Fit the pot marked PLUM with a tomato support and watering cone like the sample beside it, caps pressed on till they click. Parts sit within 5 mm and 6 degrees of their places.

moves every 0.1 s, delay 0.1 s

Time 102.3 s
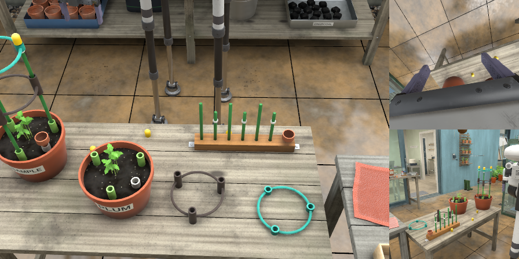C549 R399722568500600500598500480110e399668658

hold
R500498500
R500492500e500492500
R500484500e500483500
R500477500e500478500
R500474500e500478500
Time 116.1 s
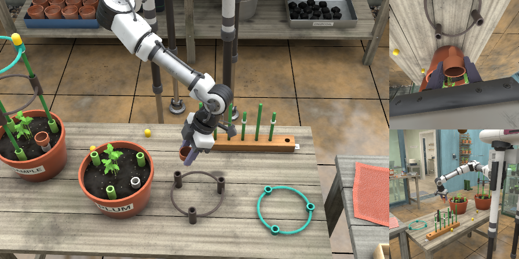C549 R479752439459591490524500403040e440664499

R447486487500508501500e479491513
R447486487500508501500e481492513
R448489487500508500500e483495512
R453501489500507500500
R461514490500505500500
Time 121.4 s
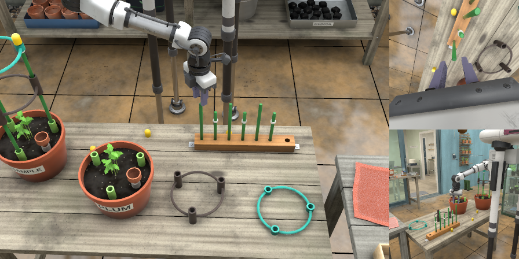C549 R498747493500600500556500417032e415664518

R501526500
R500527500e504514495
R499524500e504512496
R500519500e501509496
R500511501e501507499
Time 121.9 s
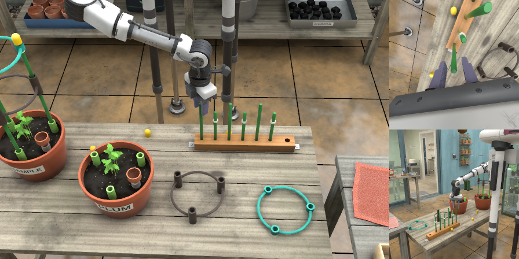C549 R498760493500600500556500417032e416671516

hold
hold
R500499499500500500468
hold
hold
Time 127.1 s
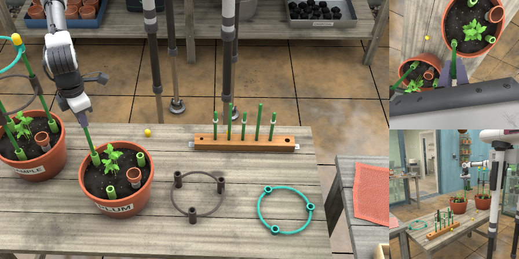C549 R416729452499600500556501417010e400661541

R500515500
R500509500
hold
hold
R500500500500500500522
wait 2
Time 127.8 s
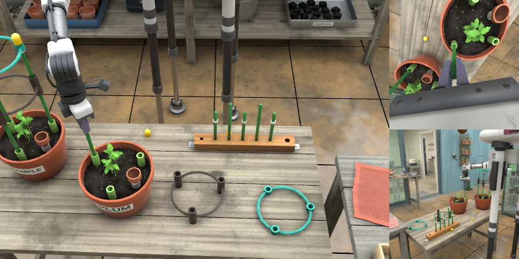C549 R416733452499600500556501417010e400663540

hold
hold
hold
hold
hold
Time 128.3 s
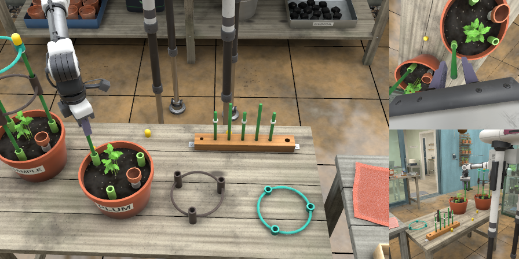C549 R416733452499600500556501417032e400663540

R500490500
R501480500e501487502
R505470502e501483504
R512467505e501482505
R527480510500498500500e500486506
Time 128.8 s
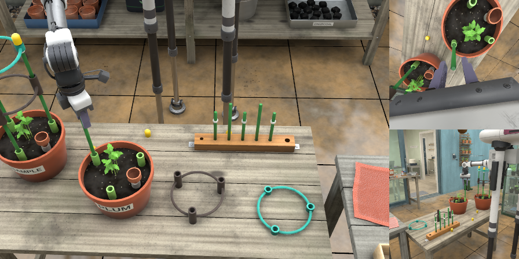C549 R418722453499600500556500417032e401657541

R541496515500497500500e500491504
R549507517500496500500
R550510518500496500500
R550511518500496499500
R549511518500497499500e504500492
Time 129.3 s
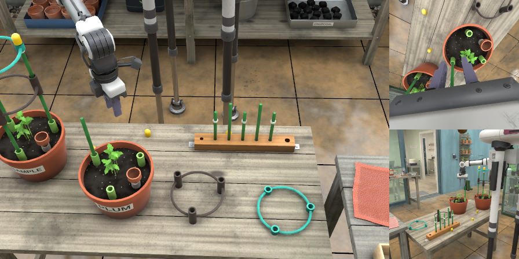C549 R442724462499600499561500421032e401655542

R549511518501497500500e506498488
R549511518501497500500e507499486
R550511518500496499500
R549511518500496499500
R549511518500497500500
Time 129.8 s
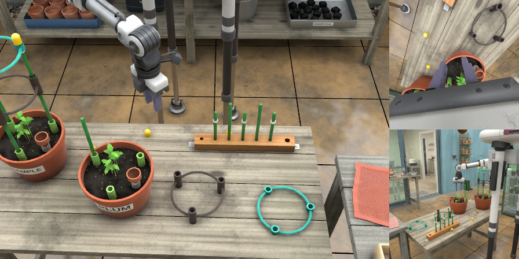C549 R469729472500600500566500425032e405656534

R550511518500497500500e515503475
R550511518500496500500e518501473
R549510518500496500500e521503471
R549510518500496499500e525505470
R549511518501497499500e528505469
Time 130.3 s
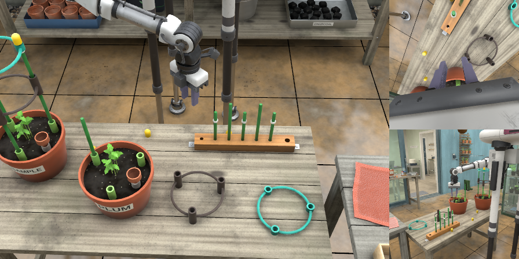C549 R495735482500600499571500430032e415657519

R549511518501497500500
R549511517500496500500
R545514516
R538518514500497499500
R523519509
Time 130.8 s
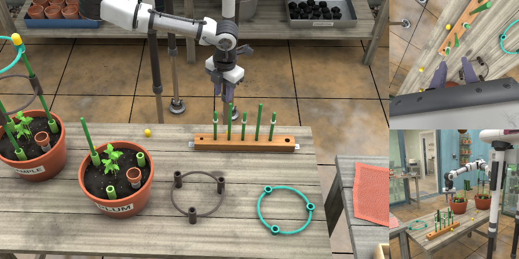C549 R519742491500600500575500434032e432663503

R509517504e511508493
R502510501
R500504500
hold
hold
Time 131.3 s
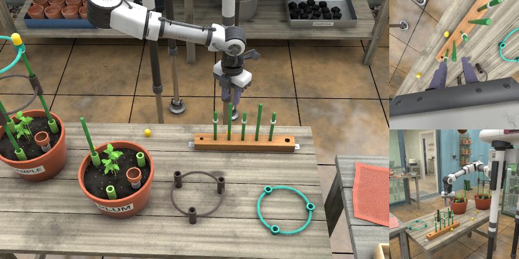C549 R522747492500600500575500434032e435665502

R500508500
R500518500
R500526499
R500528499
R500525500e504511497
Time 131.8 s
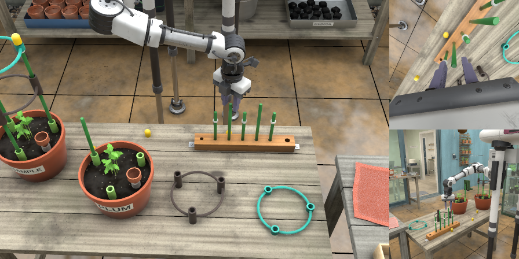C549 R522757492500600500575500434032e436672501

R500519500
R500510500
hold
hold
R500499500500500500468
hold
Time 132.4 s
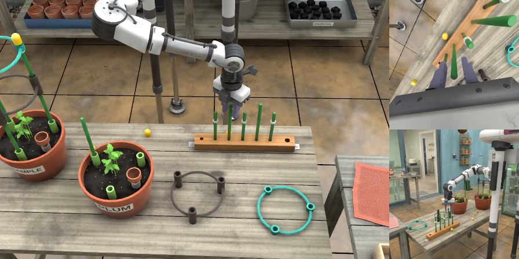C549 R522762492500600500575500434032e437674500

hold
hold
hold
hold
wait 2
R500491500
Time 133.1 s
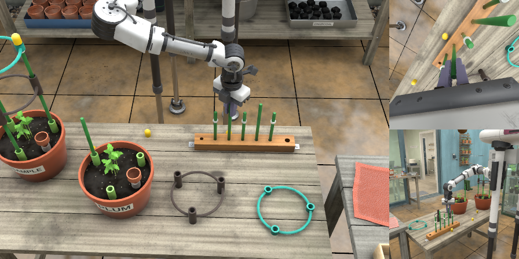C549 R522762492500600500575500434010e437673500

R500481500
R500474500
R500472500
R498472498e497482503
R495473495e494481505
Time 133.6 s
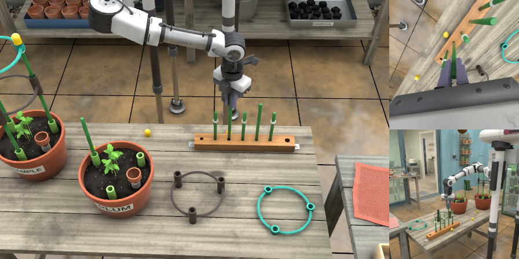C549 R521749492500600500575500434010e435667501

R487474487
R480476478
R473477470
R468479465e482489515
R465480463e483490515
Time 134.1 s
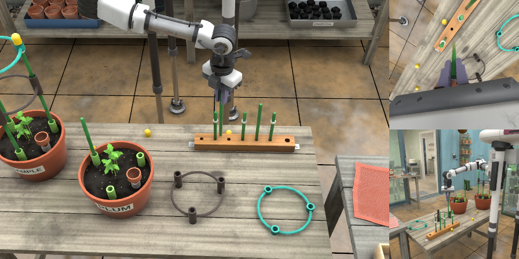C549 R510736479500600500575500434010e426660508

R465481462e486492513
R465481462e489493511
R465480462e492493509
R465480463e494494507
R465480463e497495504
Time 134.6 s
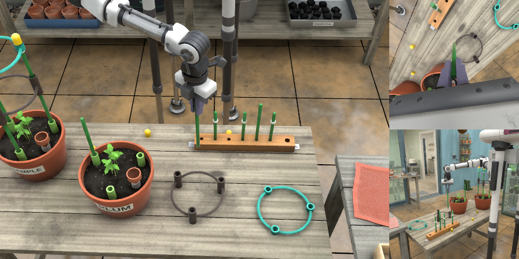C549 R491726459500600500575500434010e421656514

R465480463e499495502
R465480462e502496499
R465481463e504497497
R464481464e506498495
R462482465e507498494
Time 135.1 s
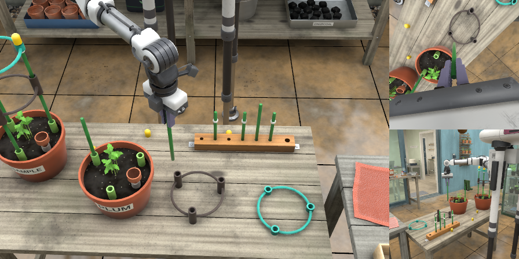C549 R472715439500600500575500434010e422654513

R461484466e509496493
R458487468
R455490471
R452495475
R450500480
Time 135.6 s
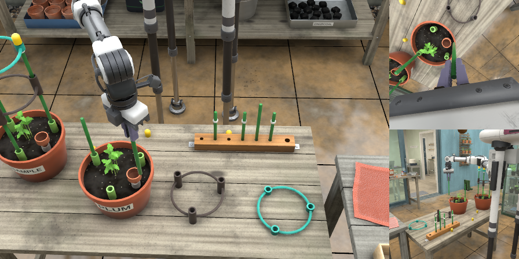C549 R449709422500600500575501434010e426655509

R451505484e505507496
R456509488e506506494
R471512493
R486515497
R495510499
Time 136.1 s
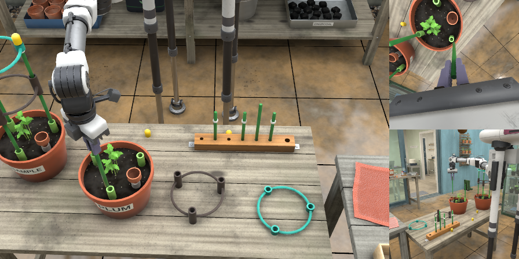C549 R430714417499600500575501434010e429659507

hold
R500500500
hold
R501501501
R503505506
R505509511
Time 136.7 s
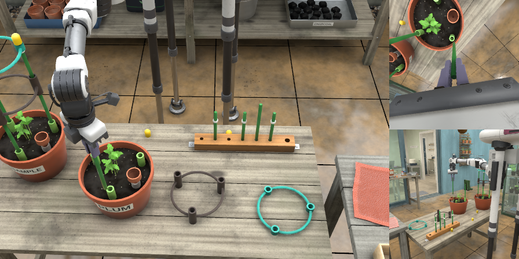C549 R430715417499600500575501434010e427660508

R504514510
R502517505
R500519502
R500519501
R500518500e499506501
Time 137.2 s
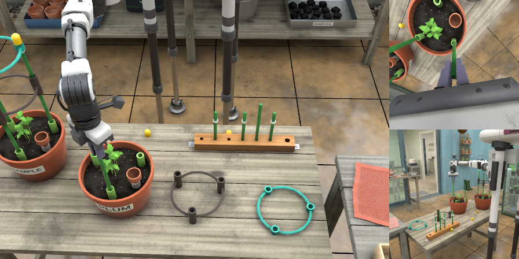C549 R431724421499600500575501434010e423664510

R500518500
R500517500
R500515500
R500509499
hold
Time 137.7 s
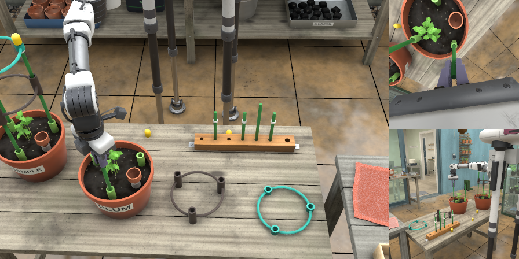C549 R431732421499600500575501434010e423668510

hold
R500500500
R500500500500500500522
hold
hold
hold
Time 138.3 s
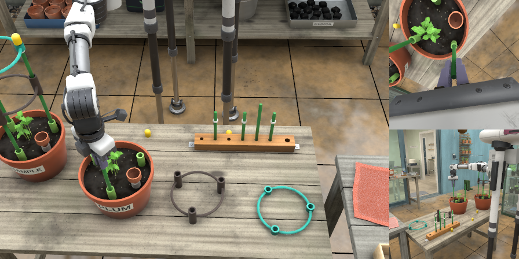C549 R432733420499600500575501434018e423668510

hold
hold
hold
hold
R500489500
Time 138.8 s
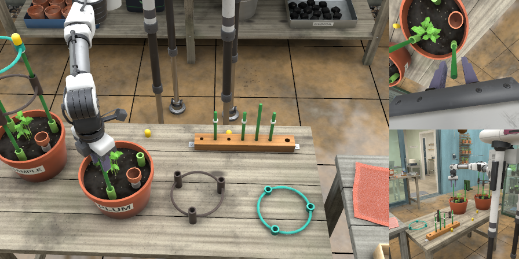C549 R432733420499600500575501434032e423668510

R501478501
R506468504
R514467509500499500500e495479508
R528481517500498500500e491481511
R541498525500497500500
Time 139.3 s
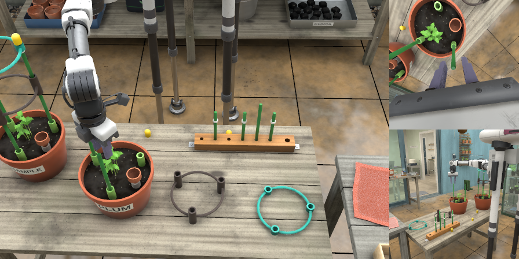C549 R438719424499600500576501435032e421659513

R547508528500497500500
R548509529500497500500
R548510529500497499500
R548510529500497499500e498499502
R548510529501497500500e502496499
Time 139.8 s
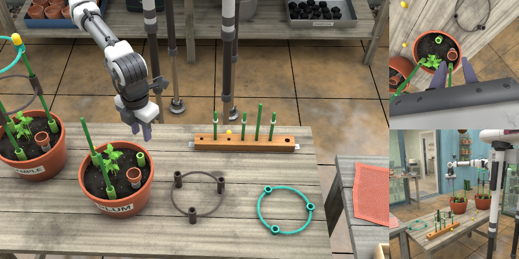C549 R463724440499600499580500440032e417659517

R548510529501497500500e504499496
R548510528500497499500e505503494
R548510528500496499500e509501491
R548510529501496500500
R548510529501497500500
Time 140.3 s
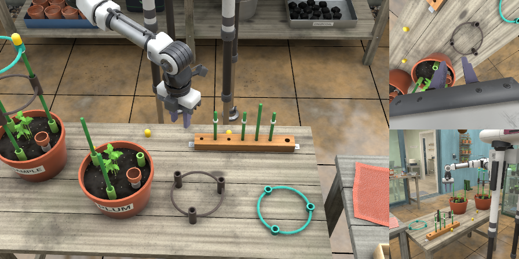C549 R489729456499600500583500445032e421659513

R547510529500497500500
R547510529500497499500e519502484
R548510529500497499500
R548509529500497500500
R547510529500497500500
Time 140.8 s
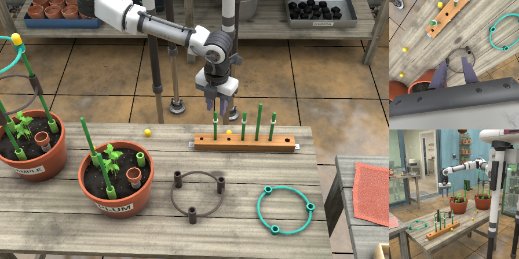C549 R514735472500600499586500450032e432661504

R547510528500497500500e533504480
R547510529501497500500e537504480
R547510529501496500500e539506481
R544513526500497499500e537509484
R538516523500498499500
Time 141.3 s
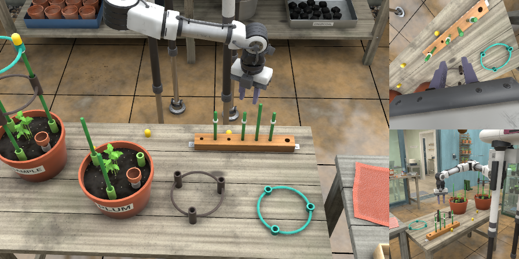C549 R539741487499600500589500455032e451664494

R524518515
R511517506500499500500
R502511501
R500504500
hold
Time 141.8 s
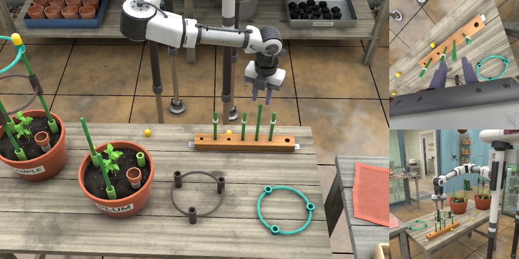C549 R545747491499600500590500456032e458668492

hold
R500509500
R500519500
R500526500
R500527500
R500524500e504508499
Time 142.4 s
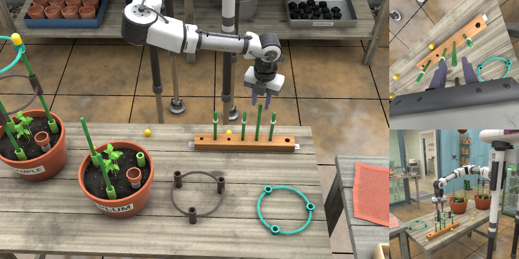C549 R545755491500600500590500456032e459674491

R500519500
R499511500
R500504500
hold
R500499500500500500468
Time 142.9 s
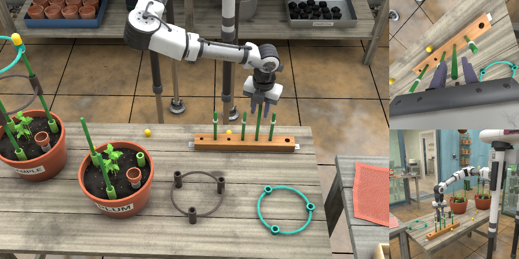C549 R545762491500600500590500456032e460676491

hold
hold
hold
hold
hold
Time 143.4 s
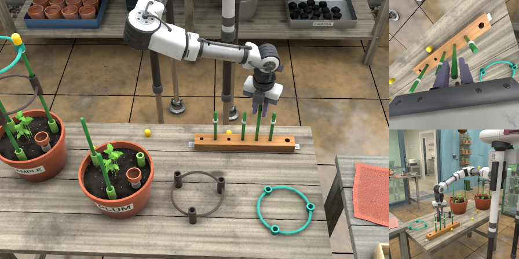C549 R545762491500600500590500456011e460676491

hold
hold
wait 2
R500491500
R500480500
R500473500
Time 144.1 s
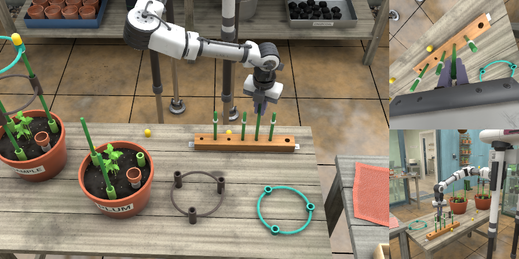C549 R545758491500600500590500456010e459674491

R500471499
R498471497e493481502
R493472494e492482503
R484475485e482484506
R475478475e474488509
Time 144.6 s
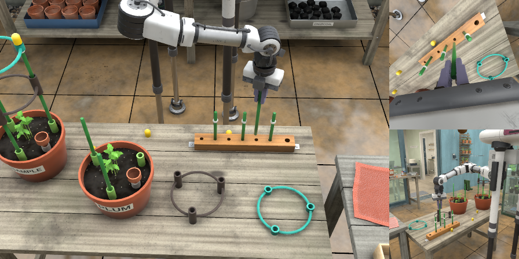C549 R542743487500600500590500456010e454666493

R467482468500500500500e470489512
R462483464e471490513
R459483464e469491515
R457483467e470492516
R455484471e471494517
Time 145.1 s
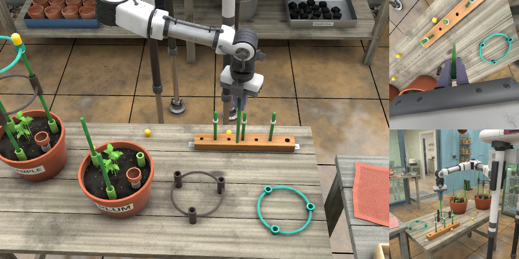C549 R522734470500600500590500456010e438661500

R453483474e471492519
R451483478e471491521
R449483482e472492522
R448483484e473493523
R448483485e475494523
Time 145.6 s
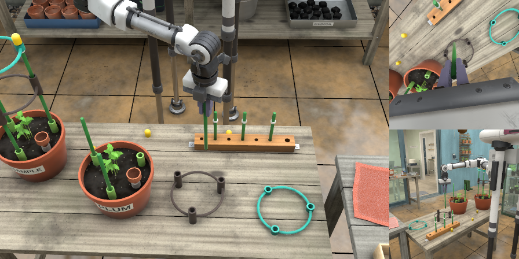C549 R495725458500600500590500456010e423657511

R448484487e477495523
R448484487e480494522
R447484486e483495520
R448483486e486495518
R450484487e488496516
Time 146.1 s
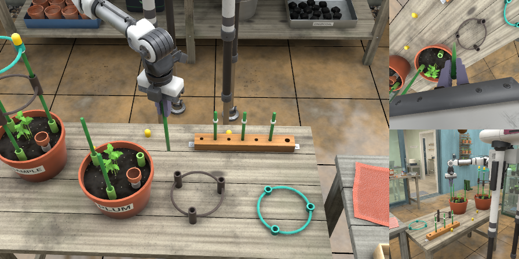C549 R467716451500600500590500456010e413654522

R454487489e491496513
R468497492e494500508
R483507495e497503503
R494508498
hold
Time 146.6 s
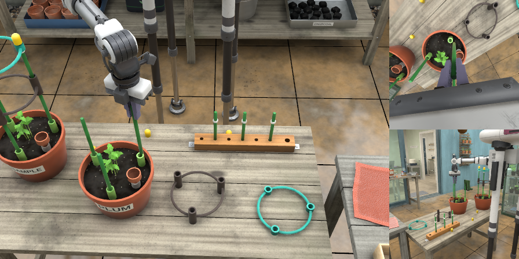C549 R453715447499600500590501456010e410655526

hold
R500500500
R500501501
R497505506
R495510511
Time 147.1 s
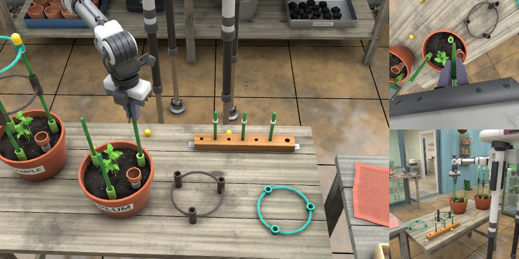C549 R452716448499600500590501456010e409655527

R495514510
R498517505
R499519502
R500519500
R500518500
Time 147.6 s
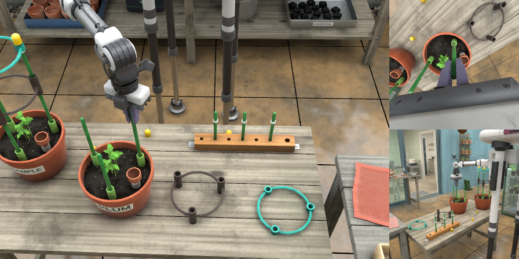C549 R451725451499600500590501456010e407660529

R500518500e499507500
R500517500e500505499
R500515500
R500509500
hold
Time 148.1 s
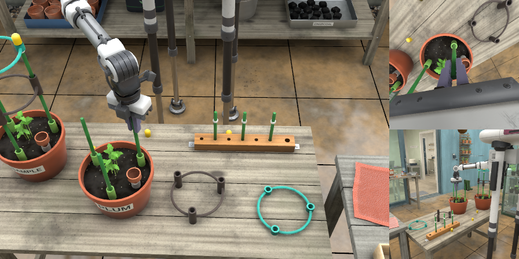C549 R451733451499600500590501456010e407663528

hold
R500501500500500500522
hold
hold
hold
hold
